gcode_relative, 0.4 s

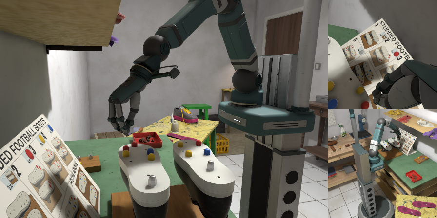R 589 283 242, 0 0 -100, 89 45 0, 0, tips 15 45 124, 24 52 125, 6 52 125. Base. Camera 637 882 409, -24 -95 -19, -97 24 1

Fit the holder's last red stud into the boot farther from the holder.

G91 G1 X5.9 Y-14.5 Z3.2 A0.0 B0.0 C-1.5 S0.4
M100 (thumb) -1.2 -13.4 2.5
M100 (index) 0.9 8.8 1.1
M100 (middle) 0.6 9.3 1.1
